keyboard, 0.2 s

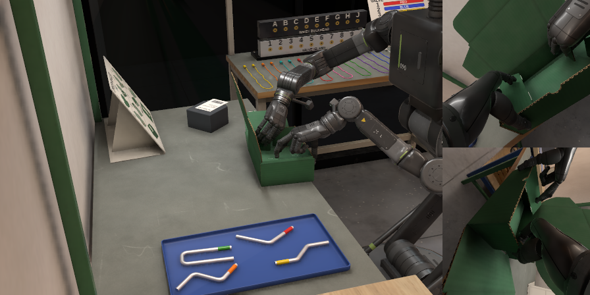R 103 757 1577, -58 82 -3, 3 -1 -100, 0, tips 15 38 123, 21 51 126, 5 49 123, -12 48 120, -27 53 109. L 185 731 1398, -30 95 -1, 95 30 2, 96, tips 16 11 123, 23 -106 124, 7 -106 125, -10 -40 66, -22 -39 60. Base. Camera 1646, -3 44 90, 100 6 0

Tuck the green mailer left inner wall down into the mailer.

L> a1 r3 s5 k1 e1 l8
